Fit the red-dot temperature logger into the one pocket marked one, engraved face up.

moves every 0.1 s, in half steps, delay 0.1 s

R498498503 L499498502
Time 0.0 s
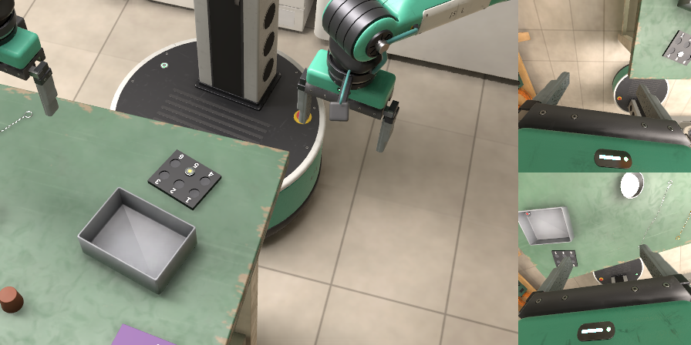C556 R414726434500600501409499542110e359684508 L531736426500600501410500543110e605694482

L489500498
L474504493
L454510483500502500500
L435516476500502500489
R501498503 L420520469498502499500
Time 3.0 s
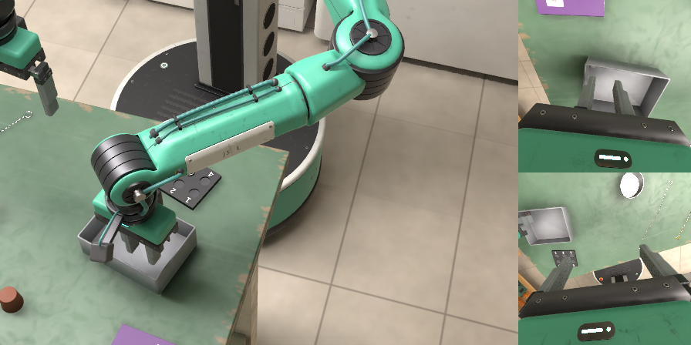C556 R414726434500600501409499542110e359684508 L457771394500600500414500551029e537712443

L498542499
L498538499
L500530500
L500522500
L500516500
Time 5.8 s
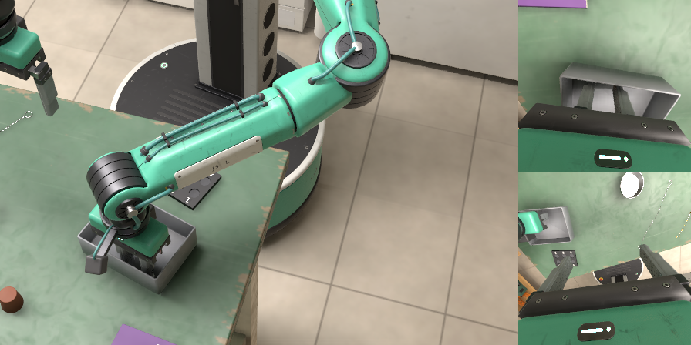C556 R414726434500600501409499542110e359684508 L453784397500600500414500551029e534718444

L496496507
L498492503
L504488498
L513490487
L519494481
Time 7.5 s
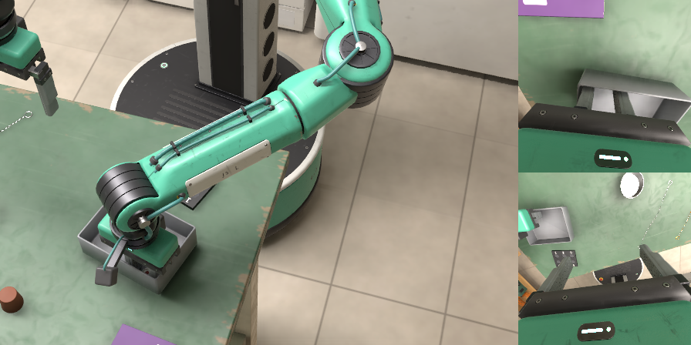C556 R414726434500600501409499542110e359684508 L457784393500600500414500551029e535718444

hold
hold
hold
L500496500
hold
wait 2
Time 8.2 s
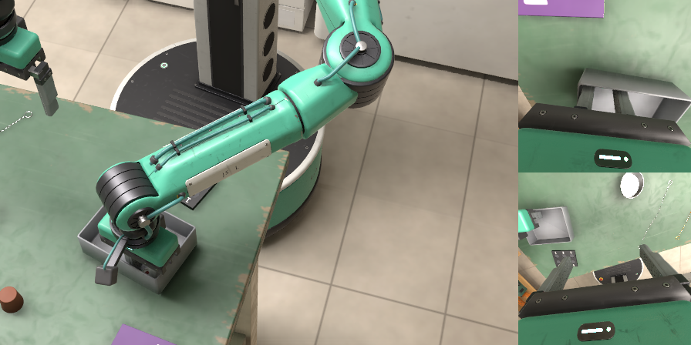C556 R414726434500600501409499542110e359684508 L457784393500600500414500551029e535718444

L500500504
hold
L500500504
L500498504500498500500
hold
L499498502
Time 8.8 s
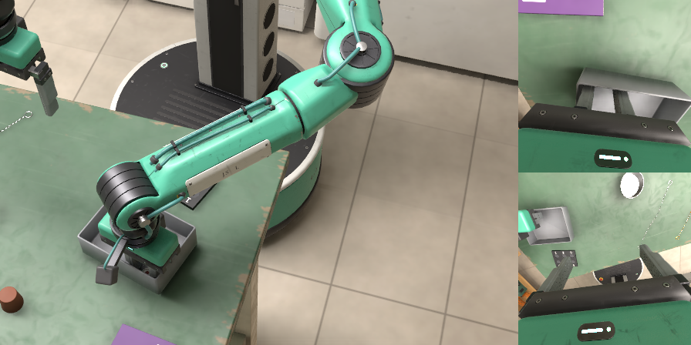C556 R414726434500600501409499542110e359684508 L457784394500600500414500551029e535718444

hold
hold
L501496503498500499480
hold
hold
L499498502
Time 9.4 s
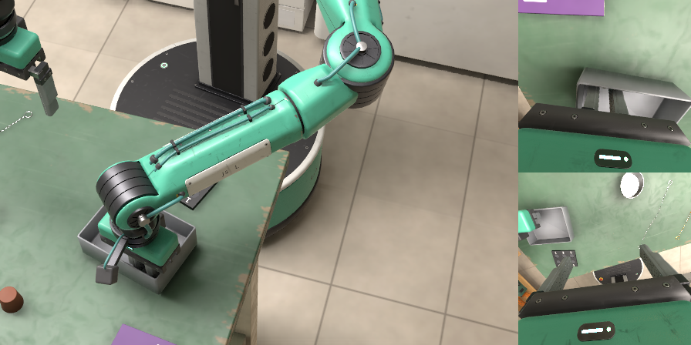C556 R414726434500600501409499542110e359684508 L457784393501600500414501551016e535718444

L499496502
L498480503
L499462506
L498440511e503472495
L499426516e504468493
L508426536503500499500e523470498
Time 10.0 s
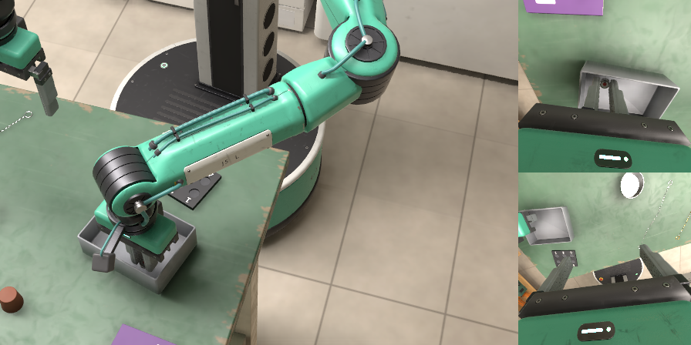C556 R414726434500600501409499542110e359684508 L457775394500600499414501551016e537715444

L523442561507500497500
L533466579508500495500
L541492589508500495500
L543508593508500495500
L542516592508500495500
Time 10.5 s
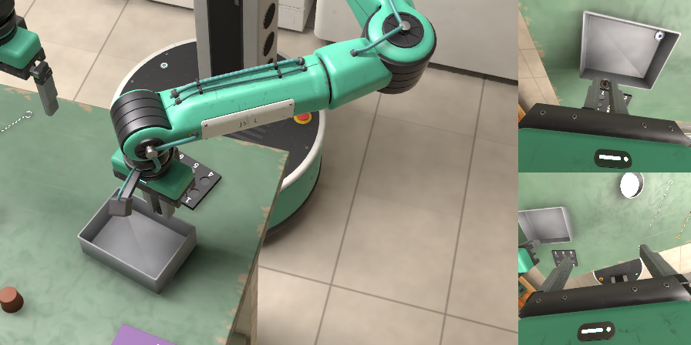C556 R414726434500600501409499542110e359684508 L465766413503600504414501551016e548711445

L536528582507500497500e540510515
L530542566507500497500
L519546545507500497500
L513546529
L505532515503500499500
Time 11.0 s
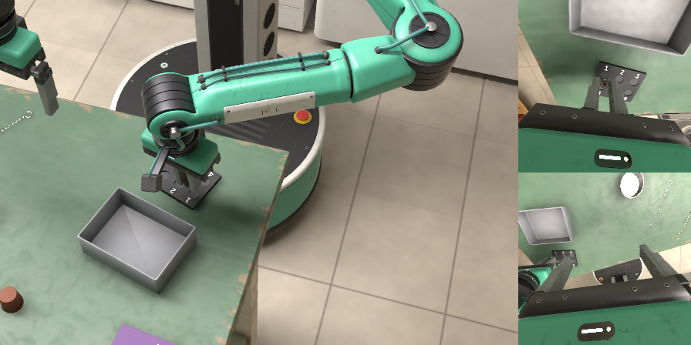C556 R414726434500600501409499542110e359684508 L473775430506599509414500551016e559714449

L502518508
L500506504
hold
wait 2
L501504503
L502512504
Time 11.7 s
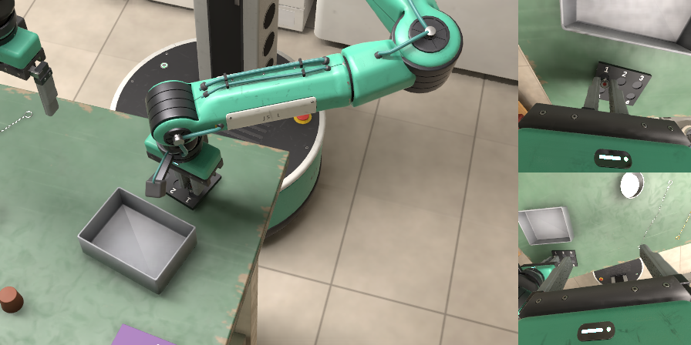C556 R414726434500600501409499542110e359684508 L473779431506599510414500551016e560716450

L502512504
L500508504
L498504503
L499502502
hold
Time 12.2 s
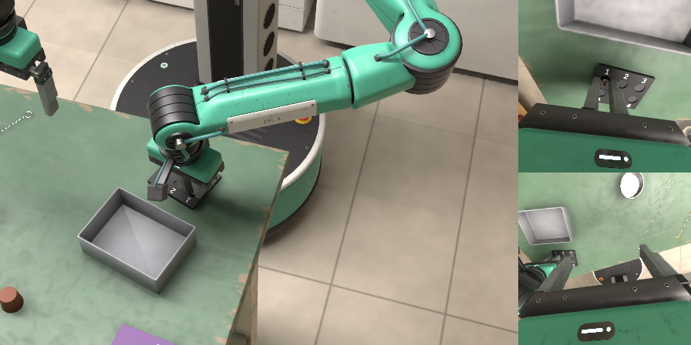C556 R414726434500600501409499542110e359684508 L474782431506599510414500551016e560718451

L501498503
hold
hold
L499500502
L499502502
L498504503
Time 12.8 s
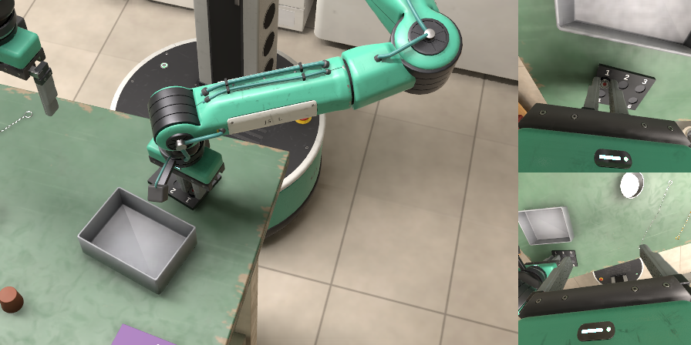C556 R414726434500600501409499542110e359684508 L474783431506599510414500551016e560718451

hold
L501502503493500503500
L501500503487500506500
L501500503486500508500
L501500503488500509500
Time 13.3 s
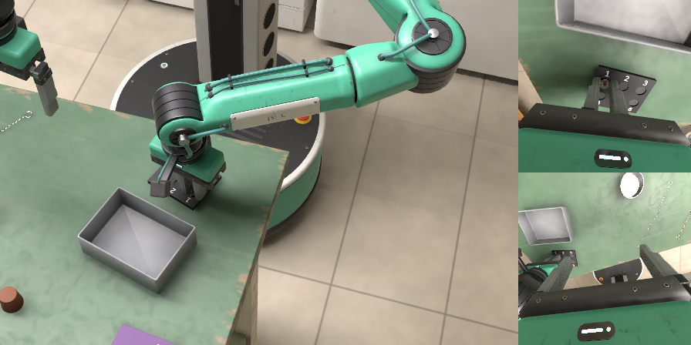C556 R414726434500600501409499542110e359684508 L474784431503600504414500551016e562718451

L499500502492500505500
hold
hold
hold
hold
L501498503500500500510
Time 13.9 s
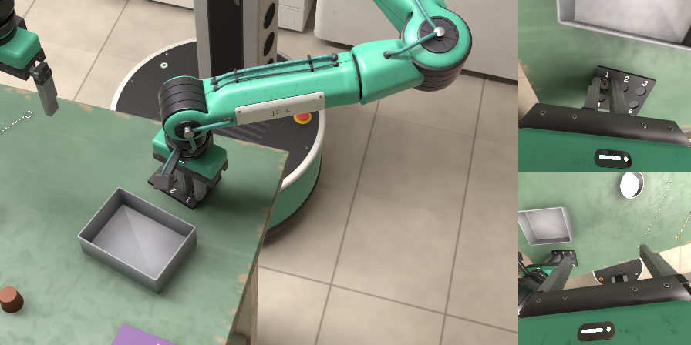C556 R414726434500600501409499542110e359684508 L474784431500600500414500551016e564718453

L501498503500500500507
hold
hold
L499494502
L499482502
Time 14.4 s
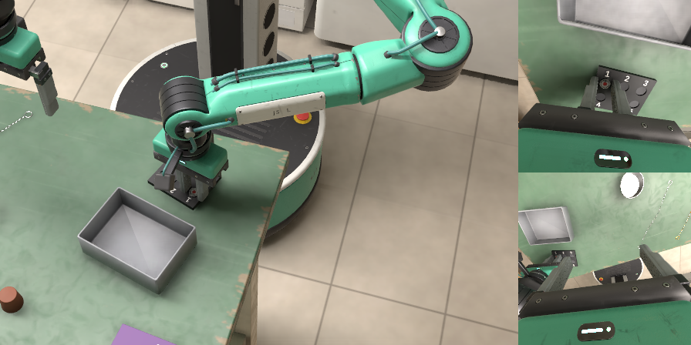C556 R414726434500600501409499542110e359684508 L474784431500600500414500551023e564718453

L499466502498500499519
L500448504
L500436504500500500540e500472493
L499430502500500500538
L499432502500500500540
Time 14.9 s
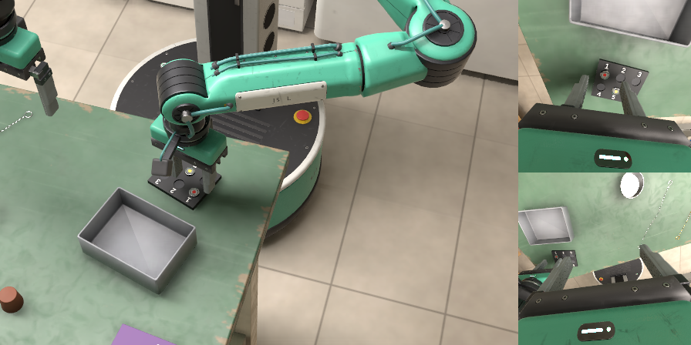C556 R414726434500600501409499542110e359684508 L474774431500600500414501551063e565714452

L500440504
L499452502500500500509
L499468502
L499480502
hold
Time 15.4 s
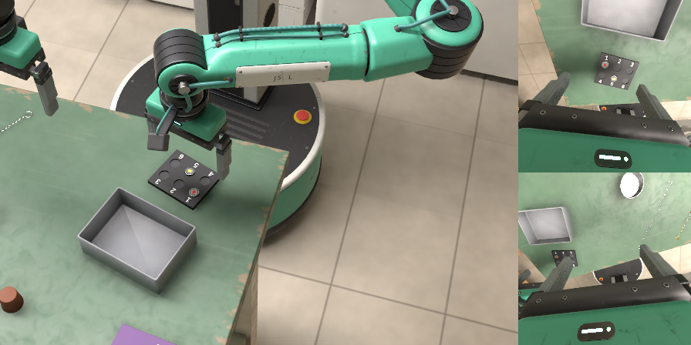C556 R414726434500600501409499542110e359684508 L474760431500600500414500551110e565709451

L498496503
hold
hold
hold
hold
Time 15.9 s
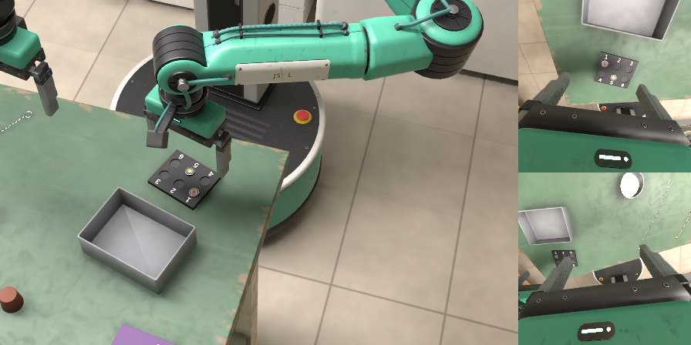C556 R414726434500600501409499542110e359684508 L474759431500600500414500551110e565709451

hold
hold
hold
hold
hold
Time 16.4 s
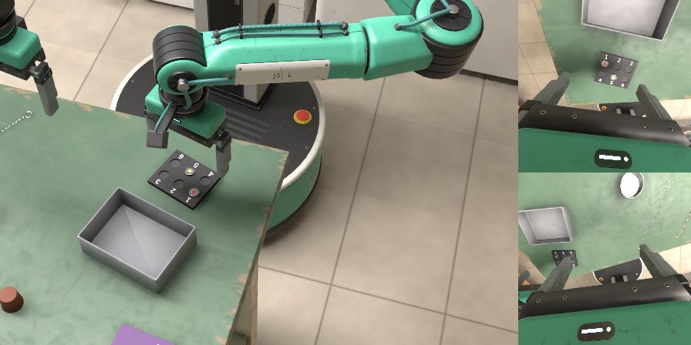C556 R414726434500600501409499542110e359684508 L474759431500600500414500551110e565709451

done
